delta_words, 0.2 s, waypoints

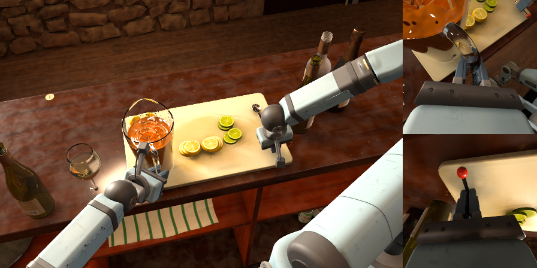R 204 949 722, 13 97 19, -96 17 -22, 4. L -134 860 561, 42 57 71, 86 1 -52, 16. Camera 1984, -2 77 63, 100 3 0

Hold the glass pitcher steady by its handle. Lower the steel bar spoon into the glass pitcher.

R left 20 up 80 near 10 tipnear 12 cw 13 tipleft 12 close 4 L down 1 tipaway 0 close 16
